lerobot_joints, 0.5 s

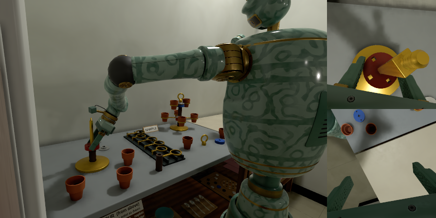R joints 127 55 -99 100 -116 128 -90, 453 -297 410, 1 0 -100, 100 0 1, 110. L joints 79 74 -102 91 77 -90 -35, 417 599 95, 1 56 -83, 100 -4 -2, 59. Torso joints 346. Base. Camera -361 701 408, 85 -49 -20, -49 -87 4
{"right_j1.pos": 127.1, "right_j2.pos": 54.7, "right_j3.pos": -99.2, "right_j4.pos": 100.1, "right_j5.pos": -115.9, "right_j6.pos": 128.0, "right_j7.pos": -89.7, "right_grip.pos": 100, "left_j1.pos": 78.9, "left_j2.pos": 74.1, "left_j3.pos": -101.6, "left_j4.pos": 90.6, "left_j5.pos": 77.5, "left_j6.pos": -90.4, "left_j7.pos": -35.1, "left_grip.pos": 54, "t1.pos": 346.5, "forward.pos": 0.0, "left.pos": 0.0, "turn_left.pos": 0.0}

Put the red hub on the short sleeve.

{"right_j1.pos": 127.1, "right_j2.pos": 54.5, "right_j3.pos": -99.2, "right_j4.pos": 99.8, "right_j5.pos": -115.9, "right_j6.pos": 128.1, "right_j7.pos": -89.8, "right_grip.pos": 100, "left_j1.pos": 80.1, "left_j2.pos": 72.5, "left_j3.pos": -105.7, "left_j4.pos": 88.8, "left_j5.pos": 76.4, "left_j6.pos": -86.9, "left_j7.pos": -34.7, "left_grip.pos": 45, "t1.pos": 345.8, "forward.pos": 0.0, "left.pos": 0.0, "turn_left.pos": 0.0}
